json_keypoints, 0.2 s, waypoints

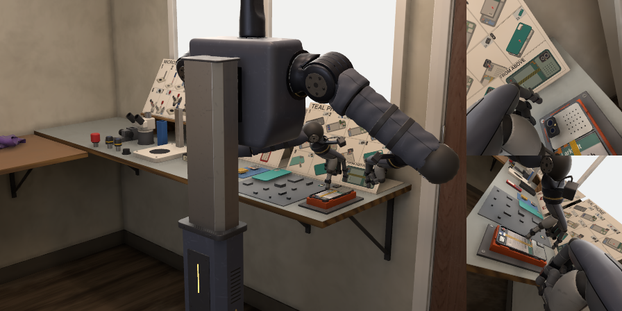R 437 -156 922, 13 30 -95, 39 86 33, 0, tips 21 44 80, 17 48 124, 6 43 74, -10 40 66, -22 39 60. L 524 19 875, 2 -5 -100, -100 6 -2, 64, tips 17 7 124, 15 -101 125, 6 -43 74, -10 -40 66, -22 -39 60. Base. Camera -1155 -1012 1479, 72 65 -25, 67 -75 -1
{"right": {"points": [420.8, -191.9, 1035.1, 432.7, -164.7, 918.4, 440.4, -147.5, 924.9], "thumb": [21.2, 44.3, 80.1], "index": [17.3, 47.8, 124.1], "middle": [5.9, 43.4, 74.2], "ring": [-10.0, 40.0, 66.4], "little": [-22.3, 39.2, 59.6]}, "left": {"points": [522.6, 25.6, 994.8, 482.6, 21.6, 874.2, 566.3, 16.6, 875.8], "thumb": [17.4, 6.7, 124.4], "index": [15.0, -100.9, 124.7], "middle": [6.4, -43.5, 74.1], "ring": [-10.2, -40.2, 65.8], "little": [-21.7, -39.1, 59.8]}, "base": [0.0, 0.0, 0.000]}

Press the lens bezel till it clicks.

{"right": {"points": [420.7, -191.8, 1035.1, 432.6, -164.6, 918.4, 440.3, -147.4, 924.9], "thumb": [21.2, 44.4, 80.1], "index": [16.9, 48.4, 124.6], "middle": [5.9, 43.4, 74.1], "ring": [-9.8, 39.7, 66.0], "little": [-22.3, 39.2, 59.5]}, "left": {"points": [522.6, 25.6, 994.8, 478.5, 21.8, 874.1, 570.4, 16.4, 875.8], "thumb": [15.4, 12.3, 122.8], "index": [15.5, -105.6, 123.5], "middle": [6.4, -43.5, 73.7], "ring": [-10.2, -40.2, 65.9], "little": [-21.5, -39.1, 59.8]}}
